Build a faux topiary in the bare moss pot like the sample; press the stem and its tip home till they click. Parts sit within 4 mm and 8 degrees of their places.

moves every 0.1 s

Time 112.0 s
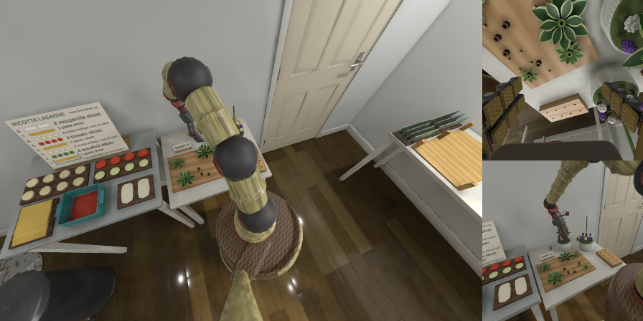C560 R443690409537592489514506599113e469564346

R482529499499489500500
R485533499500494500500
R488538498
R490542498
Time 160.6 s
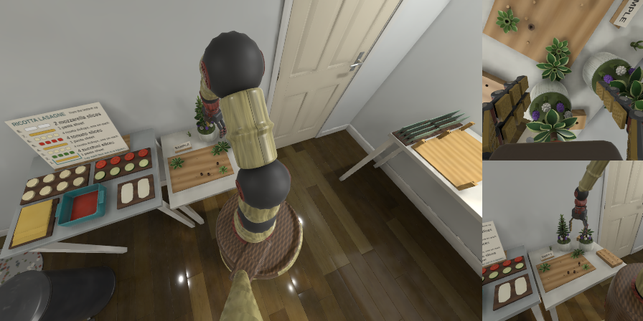C560 R463679408493598516417485554098e497542323

R498512495502483499500
R499512496502487499500
R499513497502491500500
R500516498
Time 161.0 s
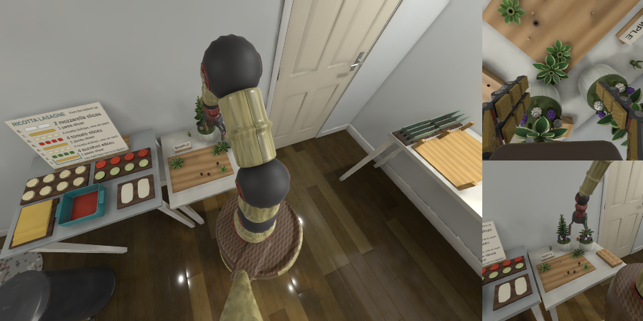C560 R462686407491598517409485538098e496544325

R502521499
R504526502
R506529506500500500500
R509529509
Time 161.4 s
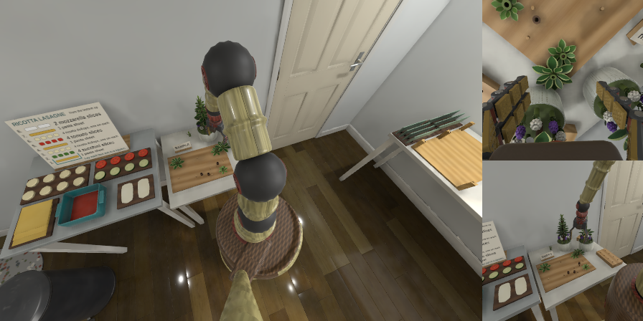C560 R464698409491598516409485538098e495550332

R511528511
R512527512
R511527511
R509526511
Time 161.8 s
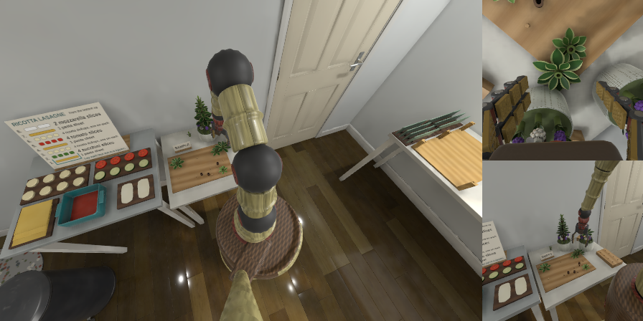C560 R468711414491598516409485538098e494558342

R506525509
R503523506
R501520503
R500513502
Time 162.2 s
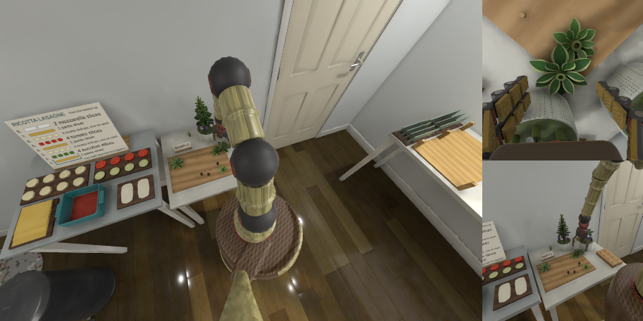C560 R469721417491598516409485538098e493565349

R500506500
hold
hold
hold
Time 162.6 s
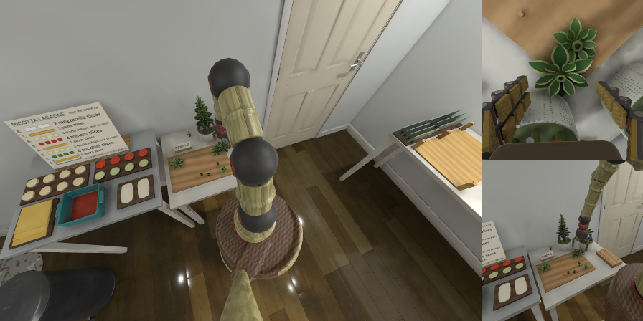C560 R469722417491598517409485538098e493567351

hold
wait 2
R500503500
R500507501
R500513501
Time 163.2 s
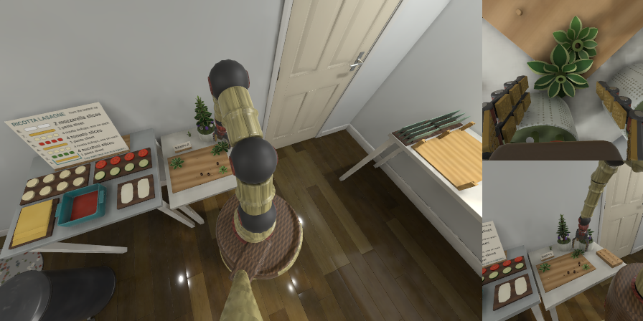C560 R469725418491598517409485538098e492568352

R499516501500500500493
R499512500
R500505500
hold
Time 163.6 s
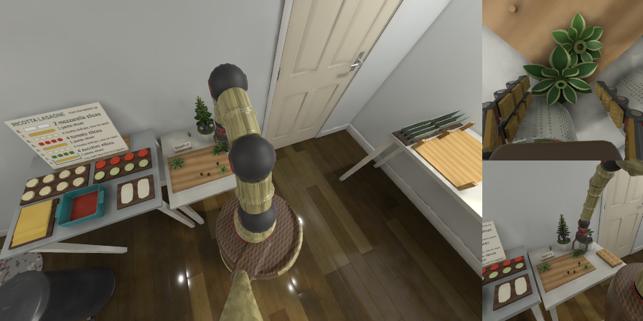C560 R469730418491598516409485538092e491572354

hold
R500498499
R500499499500500500481
hold
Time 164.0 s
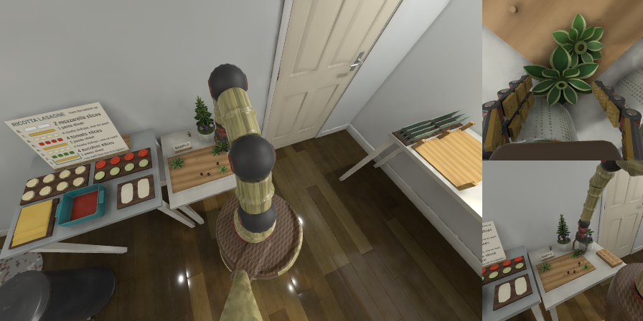C560 R469730418491598516409485538085e491572355

hold
hold
hold
hold
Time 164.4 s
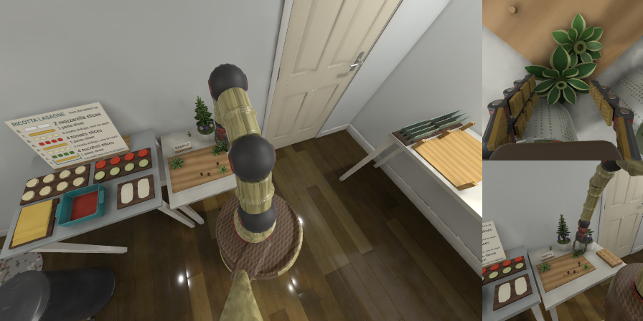C560 R469730419491598516409485538078e491572355

hold
R500499499500500500492
hold
hold
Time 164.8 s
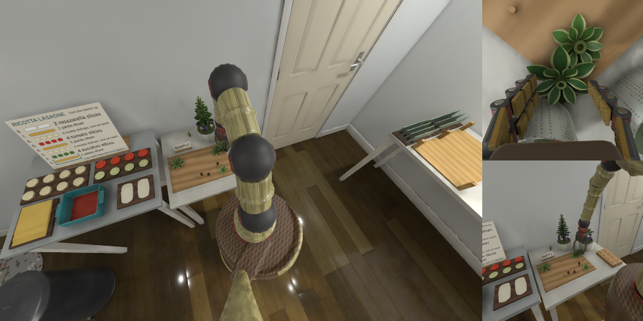C560 R469730419491598516409485538075e491572355

R500499499500500500505
hold
R501499499500500500507
hold
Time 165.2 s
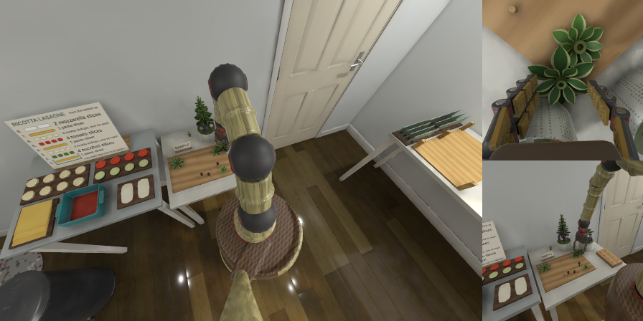C560 R469730419491598516409485538073e491572355

hold
hold
hold
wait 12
R500496497
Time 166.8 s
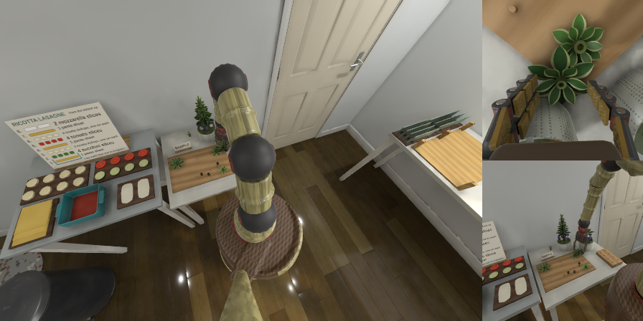C560 R469730419491598516409485538073e491572355

R499492495500500500490
R497485492501500500509
R494481489501501500500
R491480485501503498500
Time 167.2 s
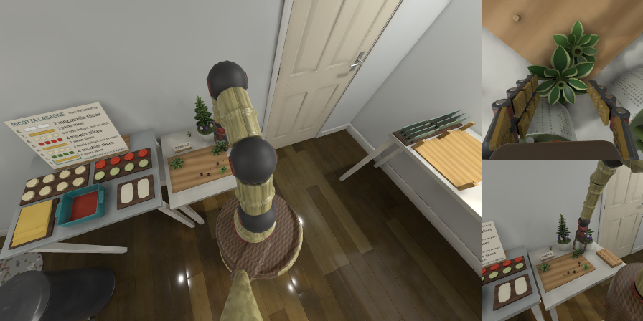C560 R467725416491598517409485538073e491568351

R489481482501505496500
R489484481503507494490
R489487482504508493509
R489489481504510492500
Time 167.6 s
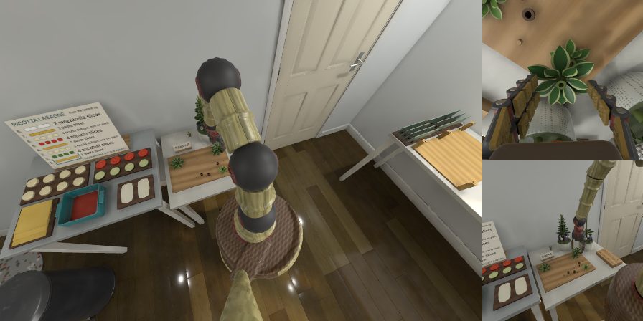C560 R463719408501598521412490546073e486563342

R487489479505512491500
R487490478506513490500
R488492480506512491500
R491494485505510492500
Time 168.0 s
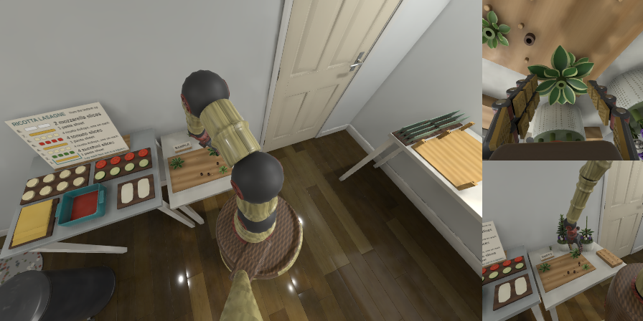C560 R457715400518594528420498561073e479564332

R495496491503507495500
R499497496502505497500
hold
R501498499
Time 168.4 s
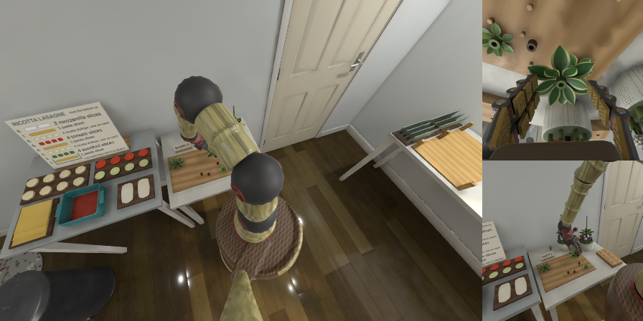C560 R456714398526592529425500566073e476565329

hold
R500498499
R500496500
R501493500
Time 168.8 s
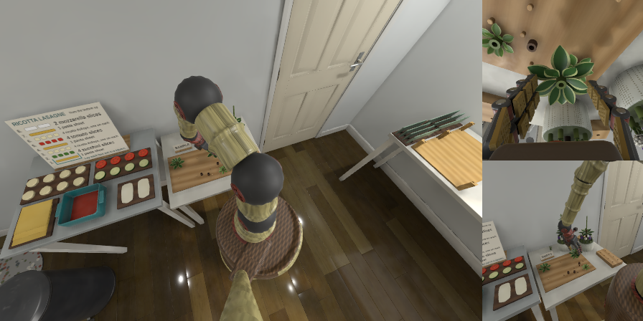C560 R456714398526592529425500566073e476565329

R503486502500501500500
R505477504500503500500
R506470507500504500500
R508466510500504500500
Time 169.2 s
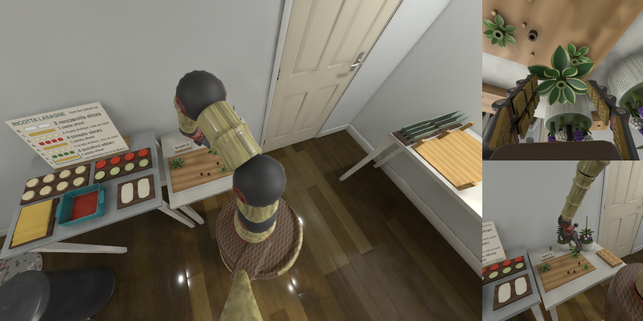C560 R458705400527592529428499569073e479560327

R510463512500506500500
R510462513500507500500
R509463512500508499500
R510463513500509499500
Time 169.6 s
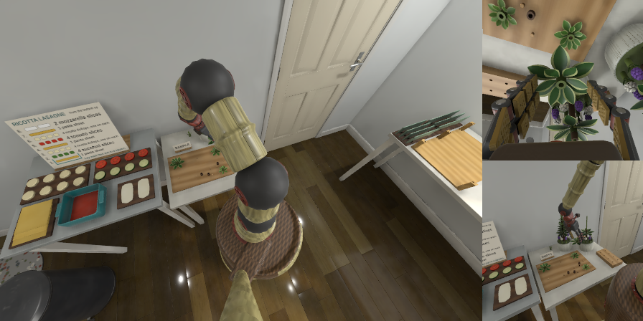C560 R461690406529592526435500576073e484554325

R510463513500509500500
R511463513500510500500
R511463513500510500500
R510464513500509500500
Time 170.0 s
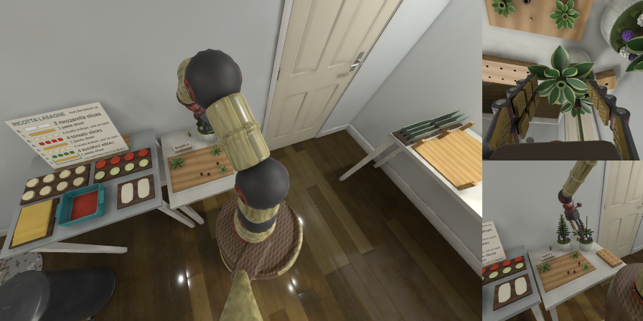C560 R466674412532592521446500584073e488549324

R511464513500508499500
R511463513500507499500
R511464513500505499500
R511465514500504500500
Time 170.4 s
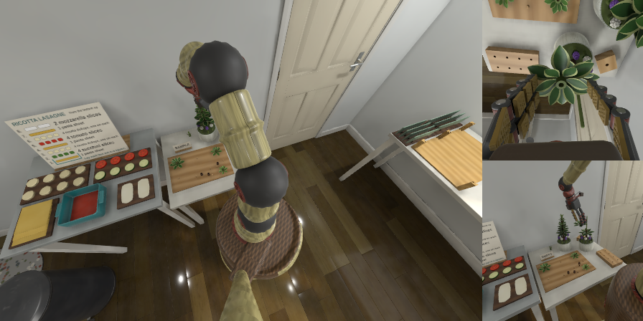C560 R471658419535592517456500590073e491546325

R510468513500503500500
R509474511501503500500
R506483508
R504493504
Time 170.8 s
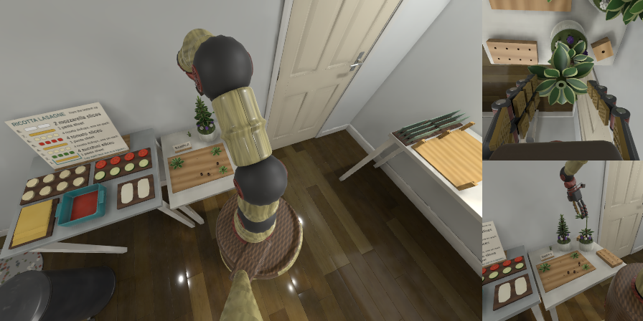C560 R474649424535592516459500591073e492545325

R502499501500500499500
R501500499
hold
hold
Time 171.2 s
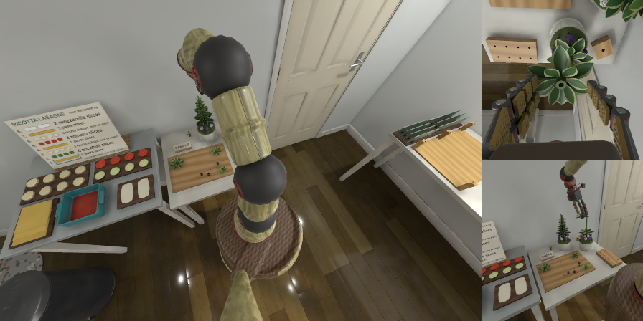C560 R474649424536592516459500591073e492545326

R503498501
R507498505
R513498511
R519498515
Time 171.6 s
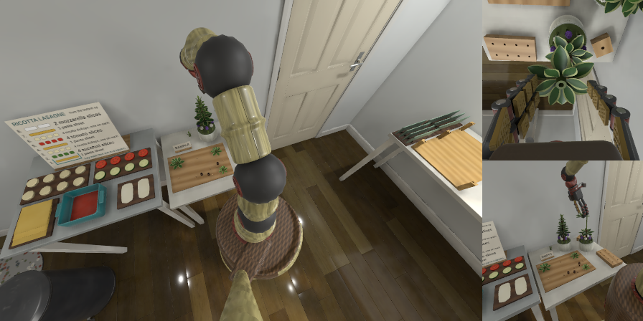C560 R477649427536592516459500591073e493545328

R523498519
R523498520
R519500516
R513503510
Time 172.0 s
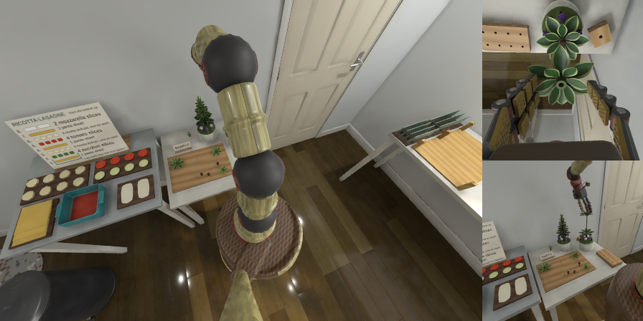C560 R486649435535592515459501591073e495547332

R507506504
R502508501
R500509499
R500509498
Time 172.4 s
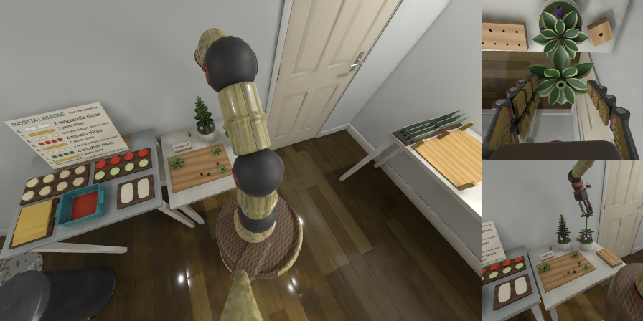C560 R488653437536592516459500591073e495549335

R500515498
R500522499
R500532499
R500539499
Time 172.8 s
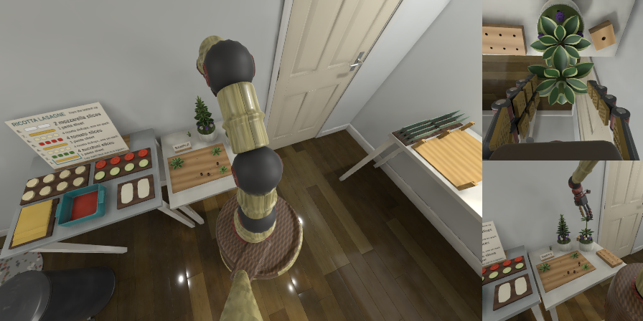C560 R488664437536592516459501591073e494552338

R500540499
R500537499
R500529499
R500522499
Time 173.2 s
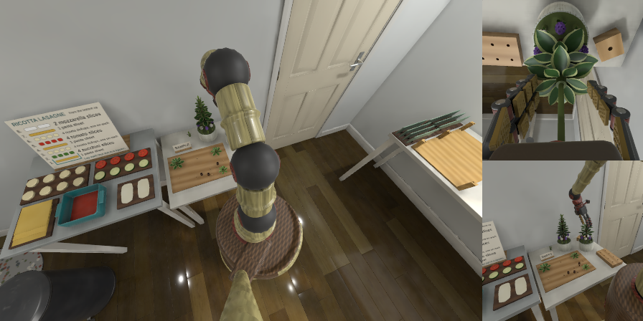C560 R488680437536592515459501591073e492558344

R500513499
R500505499
R500500499
hold
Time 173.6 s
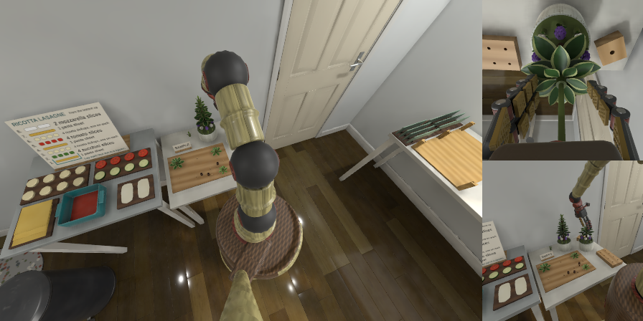C560 R488684437536592516459500591073e491560345

hold
R500500499500500500521
Re499505499
hold
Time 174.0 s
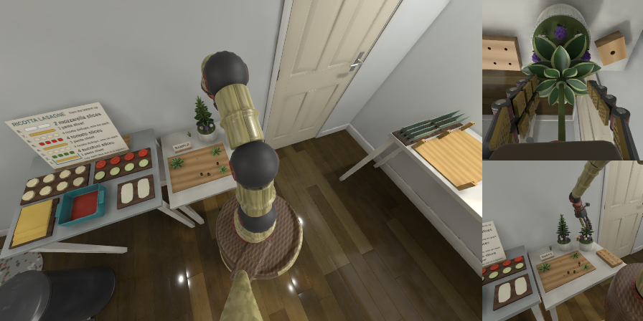C560 R488684437536592515459501591073e491560345

hold
R500499499
hold
hold
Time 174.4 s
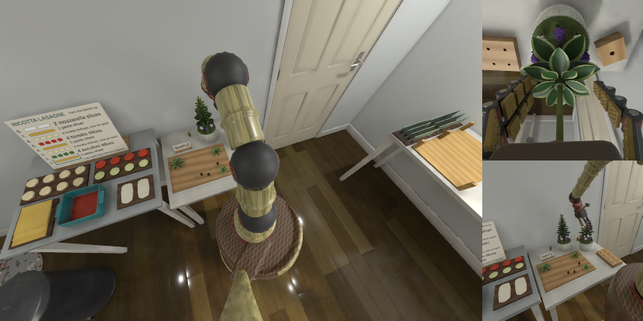C560 R488685437536592515459501591094e492561345

hold
hold
hold
R500493499
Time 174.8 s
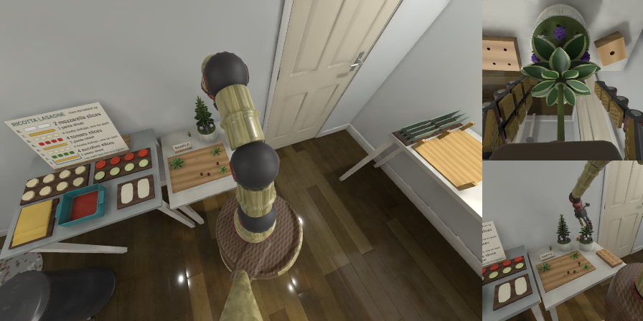C560 R488684437536592515459501591094e491560345

R500487499
R500478498
R501470498
R501460498
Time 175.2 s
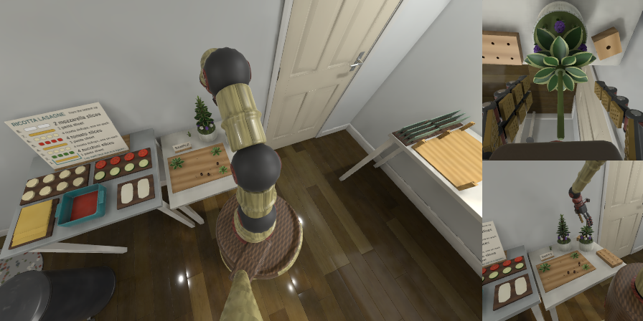C560 R488674437536592516459500591094e493557341

R501454498
R500456499
R500463498500500500460
R498474495500501501460
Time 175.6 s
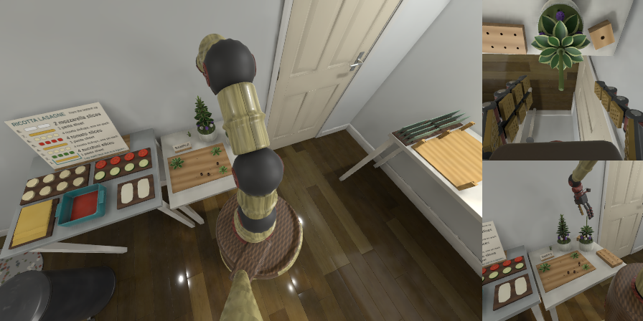C560 R487657437535592516459500591094e495550336

R496485491500502501460
R492497483500504501500
R488507475500506502500
R484518468500508504460
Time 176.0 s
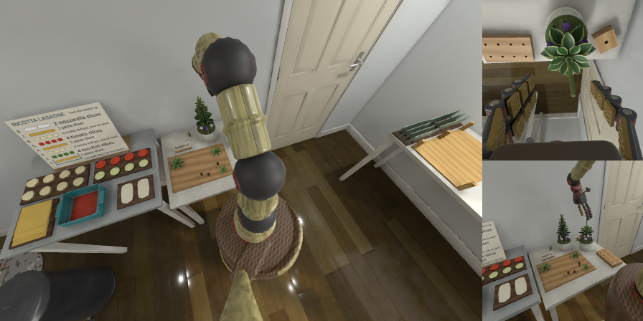C560 R483658429534593514466499594078e494548332

R481525464500510505460
R480531461500513506460
R480533460500515507463
R480535461500516508500
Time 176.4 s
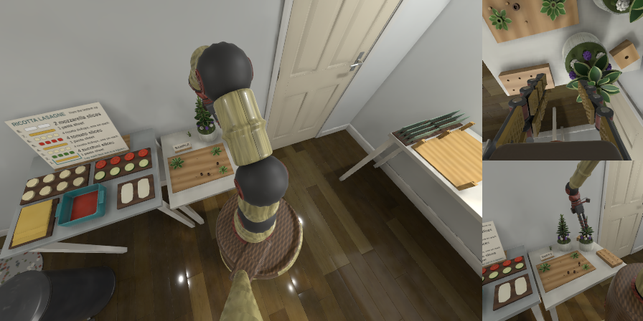C560 R474672413528596508485496599042e493548328

R480535461500517508500
R480535461500517508500
R480536462500518509500
R480536462500518509500
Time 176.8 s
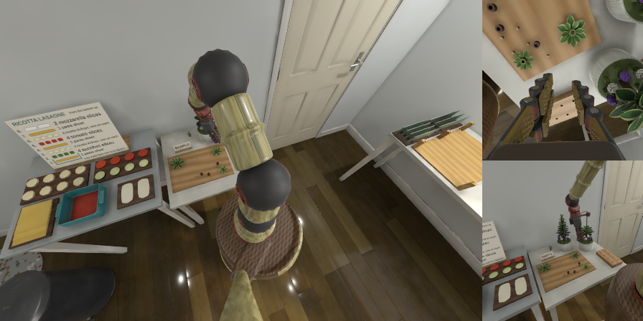C560 R466689397518598503512495599028e491550326

R480536462500517508500
R480536463500517508500
R480537463500516508500
R480538463500514508500
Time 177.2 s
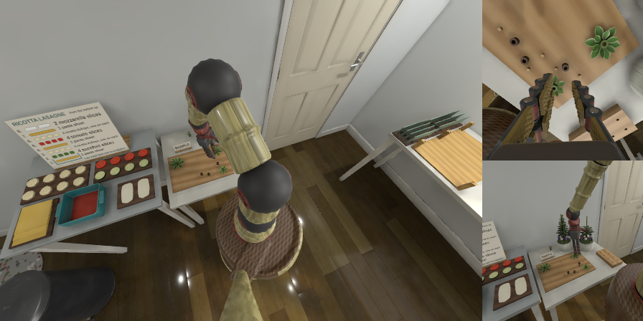C560 R457705381508600500536497593028e487554325

R481538464501512507500
R483535468501510505500
R485532472500507504500
R489527478500505504500
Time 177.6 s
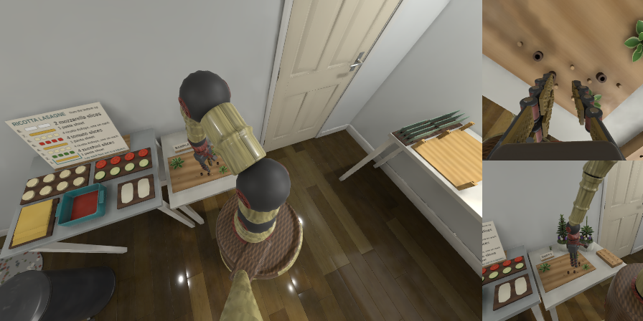C560 R450720368502600500549499587028e481560326

R493521485500503503500
R496512492
R498506496
R500502499
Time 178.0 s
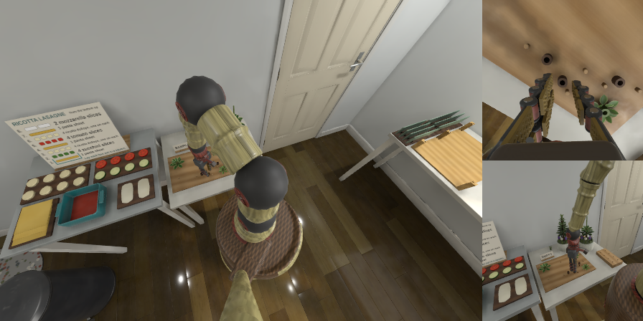C560 R448726365500600500550500586028e478563327

hold
hold
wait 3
R500498500
hold
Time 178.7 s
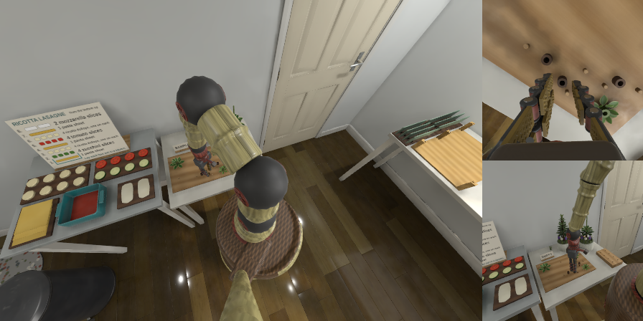C560 R448726365500600500550500586028e478564327

R501499500
R501499500
hold
hold
R501502499
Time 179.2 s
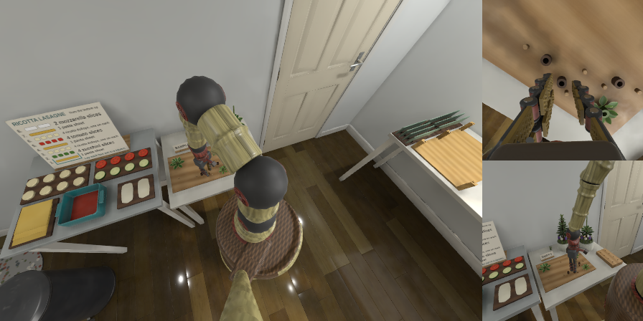C560 R448726365500600500550500586028e478564327

R501506499
R501510499
R500512499500501500496
R500509499
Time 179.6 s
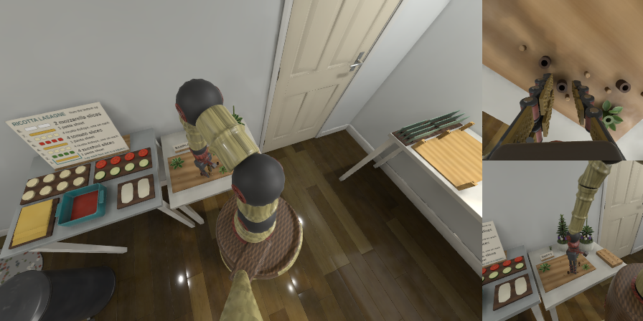C560 R448731365500600500551500586028e476567329

R501505498
hold
hold
hold
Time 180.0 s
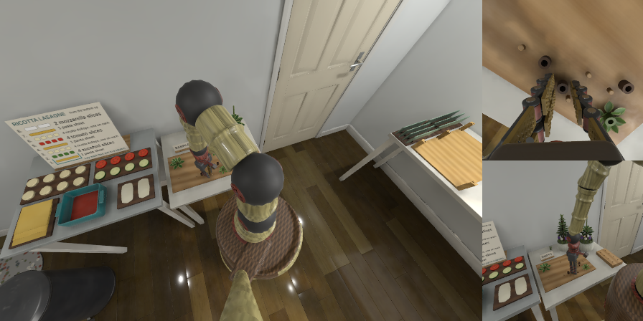C560 R448732365500600500551500586024e476568330

R500499500500500500488
hold
R501498500
hold
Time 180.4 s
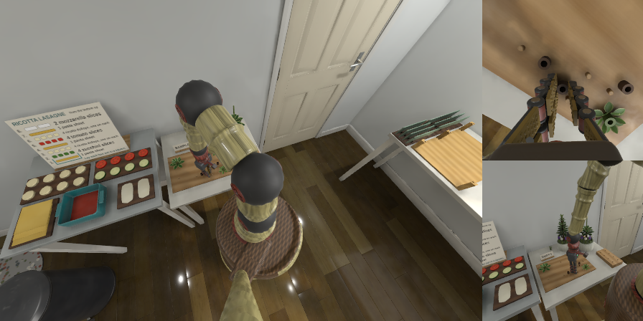C560 R448732365500600500551500586015e476568330

hold
R500499499500500500495
hold
hold
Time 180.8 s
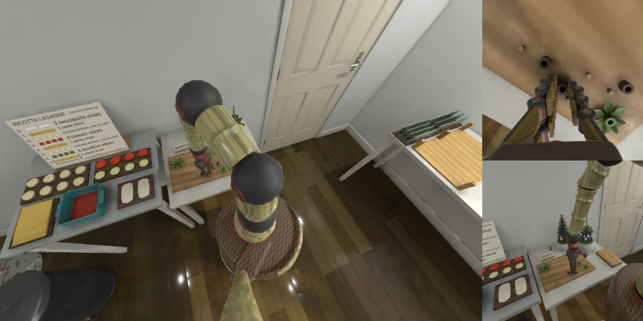C560 R448732365500600500551500586015e476568330

hold
R501494499
R502488500
R503480503
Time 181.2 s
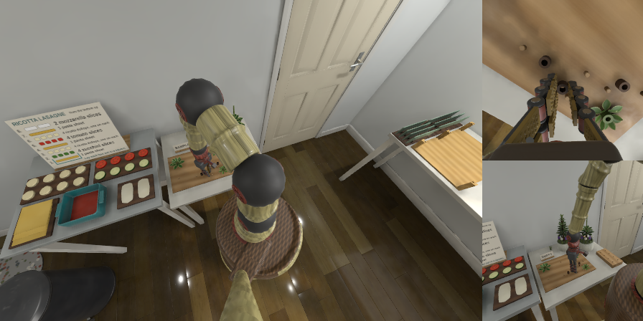C560 R449729365500600500551500586015e477566329

R505473506
R508465515500501500500
R512461522499502500500
R516459528499503499500
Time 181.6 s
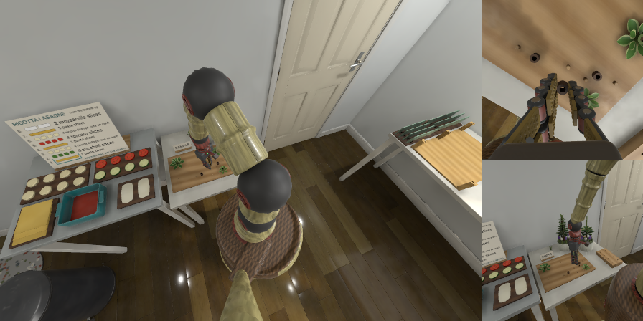C560 R452714373499600500553501585015e484558326

R518458532500503499500
R518458534500504499500
R519459534500505499500
R519460535501506499500
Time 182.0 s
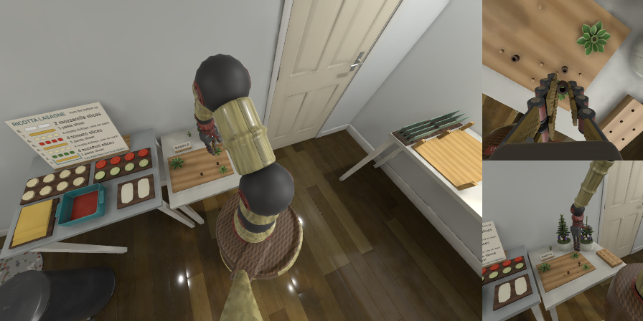C560 R460697387500600499558501581015e492551324

R519461535501507499500
R519462535500507499500
R519462535500507500500
R519462536500508500500
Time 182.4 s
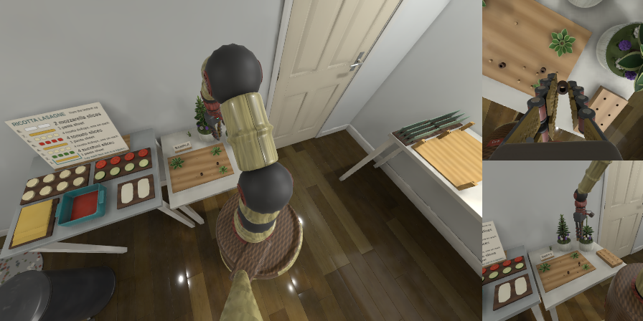C560 R468681403499600499567501574015e497548325

R520462535501508499500
R520462535501507499500
R520463535500506500500
R519463536500505500500
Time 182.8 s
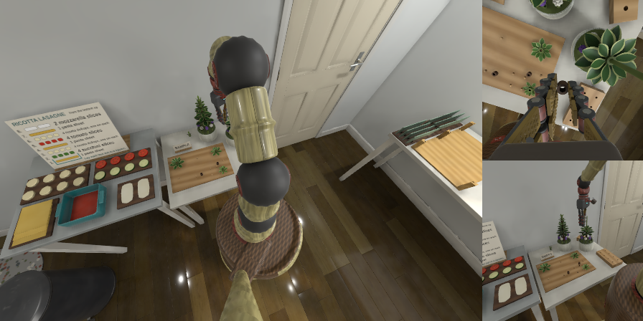C560 R476665419499600499574501567015e500546329

R519464536501504499500
R518467533501503499500
R517472529501503500500
R514479523
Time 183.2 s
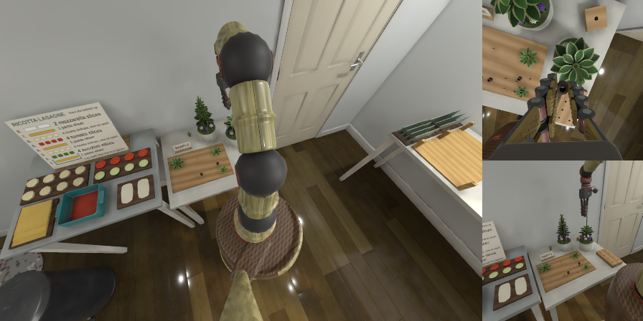C560 R484652433499600500577501564015e503547335

R510486517
R506494510500501499500
R503499504
hold
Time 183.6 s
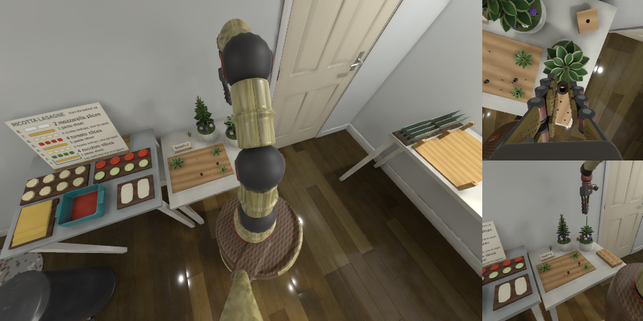C560 R486651437500600499578500563015e503549339

hold
Re500507500
hold
hold
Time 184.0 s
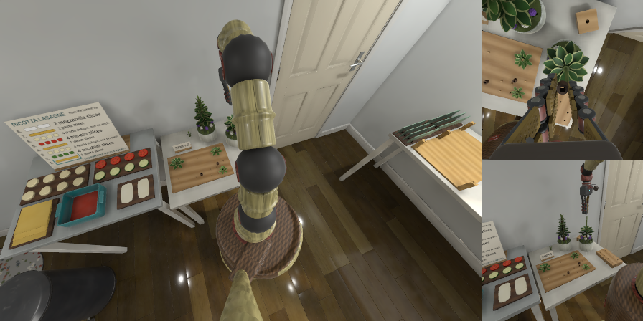C560 R486651437500600499578500563015e503550339

R504499499
R507501499
R508505499
R506508498
